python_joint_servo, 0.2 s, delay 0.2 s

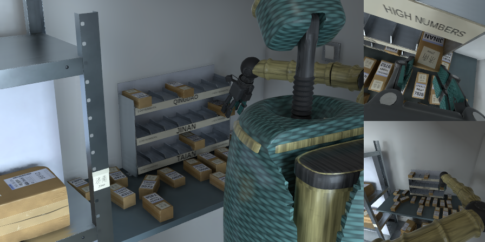R joints 99 52 79 83 -94 -61 23, 951 -372 207, 45 9 -89, 18 -98 0, 55. Torso joints 642. Base. Camera -759 664 910, 85 -40 -35, -43 -90 -1
arm.servo_j([1.728, 0.902, 1.376, 1.456, -1.646, -1.067, 0.408])
arm.gripper.move(0.055)
torso.move(0.642)
base.move(0.000, 0.000, 0.000)

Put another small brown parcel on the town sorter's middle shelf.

arm.servo_j([1.720, 0.866, 1.368, 1.402, -1.640, -1.045, 0.392])
arm.gripper.move(0.046)
base.move(0.000, 0.000, 0.001)
